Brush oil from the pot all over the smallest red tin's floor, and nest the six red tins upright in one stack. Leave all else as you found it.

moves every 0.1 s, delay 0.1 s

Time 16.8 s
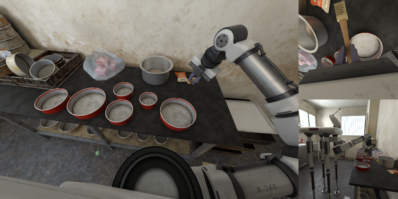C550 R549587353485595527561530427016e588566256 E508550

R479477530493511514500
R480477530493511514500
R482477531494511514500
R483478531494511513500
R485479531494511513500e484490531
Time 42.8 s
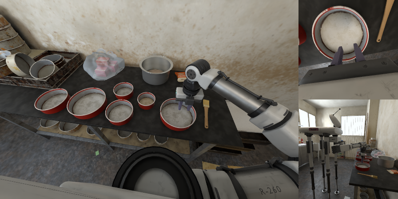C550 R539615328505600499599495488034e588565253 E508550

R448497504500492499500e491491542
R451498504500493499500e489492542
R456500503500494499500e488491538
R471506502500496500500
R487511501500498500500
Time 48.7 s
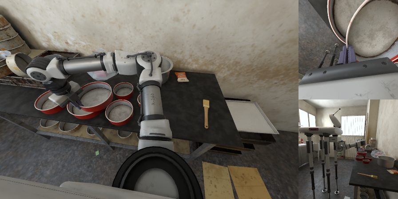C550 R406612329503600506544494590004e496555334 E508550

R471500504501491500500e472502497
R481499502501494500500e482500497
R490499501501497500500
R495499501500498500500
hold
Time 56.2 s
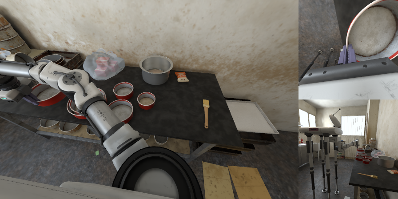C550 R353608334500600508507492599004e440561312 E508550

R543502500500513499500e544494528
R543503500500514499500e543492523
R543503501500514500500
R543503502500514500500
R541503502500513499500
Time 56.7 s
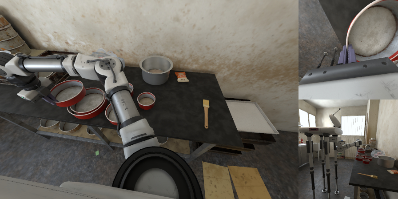C550 R376610334502600507532493595004e463558327 E508550

R538502502500512499500e535495510
R529502501500509500500
R519501501500506500500
R510500501
R504500501500501499500
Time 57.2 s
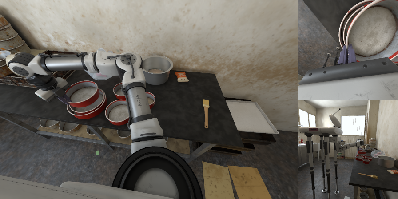C550 R391610335503600506547493588004e480556332 E508550

hold
R500500500
hold
hold
R502508500
R503517500
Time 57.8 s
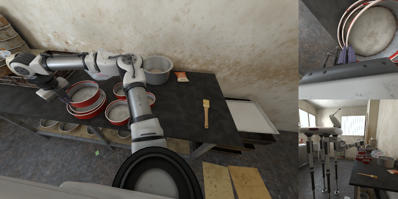C550 R392611335504600506547493588004e480556332 E508550

R503522501500501500500
R502523502e504510503
R501522502e502508502
R501518502501500500500e500506501
R500514501
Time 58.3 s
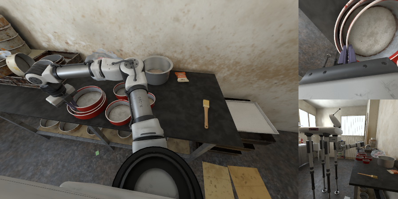C550 R393623336503600506548493587004e482562334 E508550

R500510500
R500506500
R500504500500500500510
R500502500500500500505
hold
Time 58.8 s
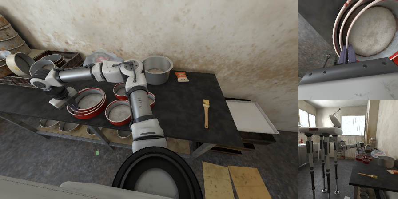C550 R393627336503600506548493587004e482564334 E508550

hold
hold
R500500500
hold
hold
R500488499
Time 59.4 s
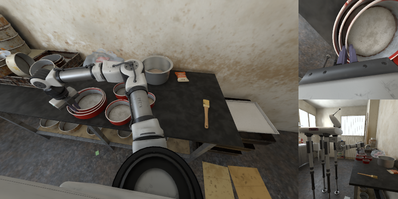C550 R393627336503600506548493587009e482564334 E508550

R502477498500501500525
R515475495500505500500e515484500
R530481492500510500500e530485502
R544487489500515500500e541487502
R552492487499518500500e548489500
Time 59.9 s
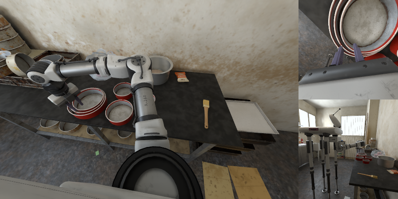C550 R401617333503600506557493582034e488559334 E508550

R555494486499518500500e552489497
R555494485500518499500
R553495486500518499500
R549497487499517500500
R534504491499512500500
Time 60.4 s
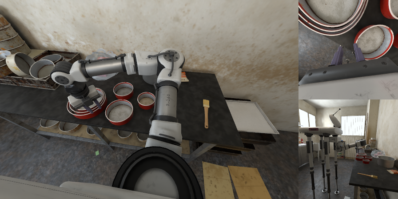C550 R430614326505600505580493559034e515553332 E508550

R517510495499506499500e515499496
R506510498e504500499
R503506500500501499500
hold
hold
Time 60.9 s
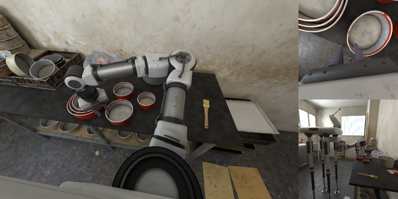C550 R437618324506600504585493552034e524554330 E508550

hold
R500507500
R501515500
R502520500
R502521500
R502519500
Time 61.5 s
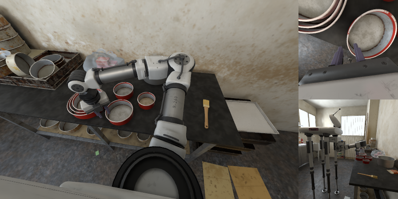C550 R438623324506600504585493552034e524556330 E508550

R501514500
R501508499
hold
R500500500
R500499500500500500466
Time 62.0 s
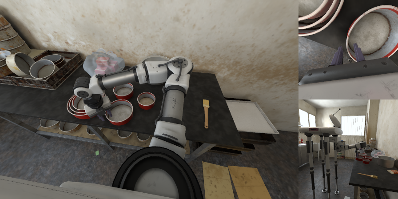C550 R438629324506600504585493552034e524560331 E508550

hold
R500500500
hold
hold
hold
hold
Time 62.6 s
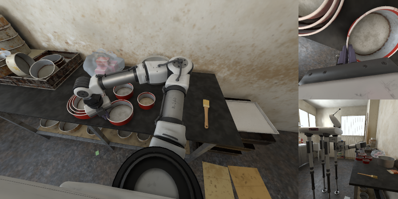C550 R438629324506600504585493552005e524560331 E508550

hold
R500489500e501491498
R500476500e502484496
R500461501e502481495
R497455502500501500500e499480495
R482460510500506500500e484481499
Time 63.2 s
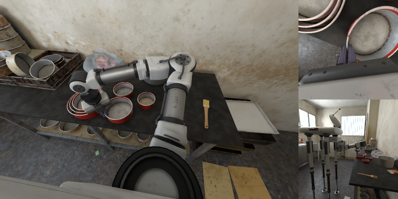C550 R438620324506600504585493552005e525555330 E508550

R468472518500511500500e468485503
R465487520500512500500
R471497517500510500500
R475501515501509500500
R475502515501509500500
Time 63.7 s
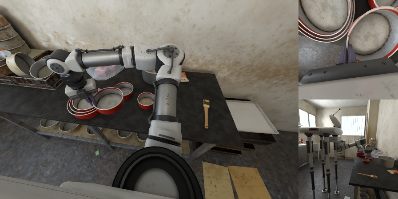C550 R425607331506600502593494537005e512549331 E508550

R474502515500509500500
R475502515500509500500e474500501
R476501515501509500500
R474500517501510500500
R466502522500513500500
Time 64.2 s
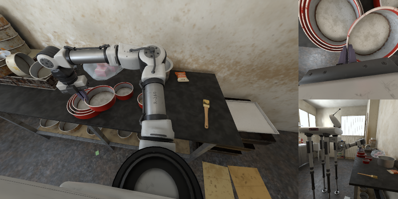C550 R411608340507600501598493521005e498550332 E508550

R458503527500516500500e452507497
R455503529501517500500e448506493
R459502527501516500500e450509491
R470502521501512500500e461508491
R480501513501508500500
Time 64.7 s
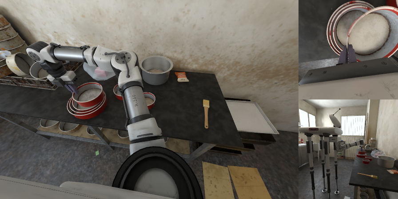C550 R391609353507600499600493493005e474555330 E508550

R490500507501505500500
R495499503
hold
hold
hold
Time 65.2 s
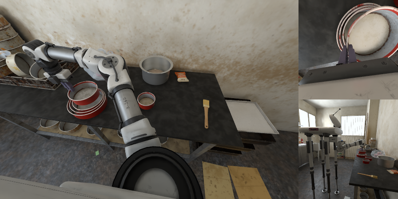C550 R385610357506600499599493485005e466556328 E508550

R500508500
R499517500
R501524500
R503524499
R503521499e503508503
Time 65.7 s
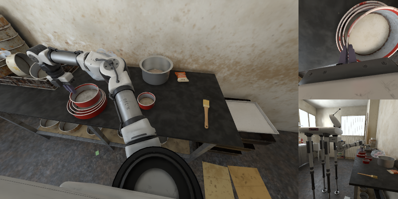C550 R385616357507600499599493485005e467559329 E508550

R501517500e501505501
R500514500
R500511499
R501507500
R501503500500500500510
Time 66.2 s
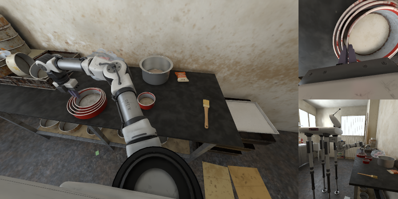C550 R385625357506600499599493485005e468563330 E508550

R500501500500500500505
hold
hold
hold
hold
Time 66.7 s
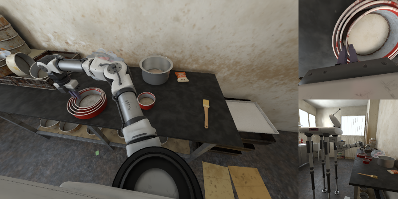C550 R385626357506600499599493485009e468564330 E508550

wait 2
R499489500
R501478501500501500525
R511476507500504500500
R524483515500509500500e518488505
R536490522500513500500e530488507
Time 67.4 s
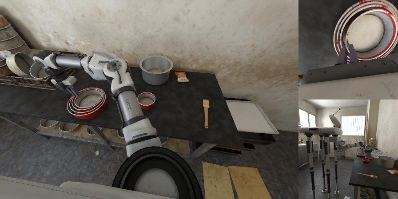C550 R387619358506600499598494483016e469561330 E508550

R543494525500515500500
R547496526500516500500
R547497527499517500500
R547497527499517499500e534496503
R547497526500516499500e532496502
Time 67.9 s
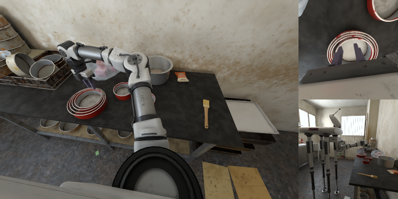C550 R409615371506600497590494456034e488557334 E508550

R547496526500516500500e532497501
R547497527500516500500e529498500
R544498526500516500500e525497499
R540500523500514500500
R527506515500510500500
